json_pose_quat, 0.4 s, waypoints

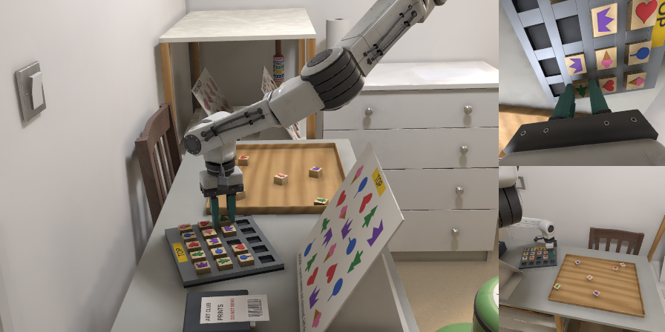R 784 92 37, 0 -3 -100, 94 35 -1, 29. Base. Camera 611 1366 660, 8 -93 -36, -100 -7 -3
{"arm": {"position": [0.784, 0.092, 0.037], "rotation": [0.010, 0.569, 0.822, -0.013], "gripper": 0.029}, "base": [0.000, 0.000, 0.000]}

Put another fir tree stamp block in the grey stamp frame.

{"arm": {"position": [0.783, 0.091, 0.032], "rotation": [0.007, 0.569, 0.822, -0.005], "gripper": 0.000}}
